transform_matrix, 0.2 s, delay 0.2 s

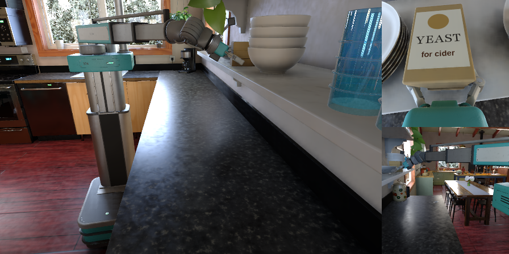R 745 630 1335, 17 85 -51, 98 -20 -1, 59. Camera 1513 307 1418, -91 17 -38, 19 98 -1
matrix: 0.116 0.979 0.169 0.745 0.494 -0.204 0.845 0.630 0.862 -0.015 -0.507 1.335; gripper: 0.059

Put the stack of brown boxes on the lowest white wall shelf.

matrix: 0.110 0.979 0.172 0.742 0.484 -0.204 0.851 0.618 0.868 -0.010 -0.496 1.337; gripper: 0.065
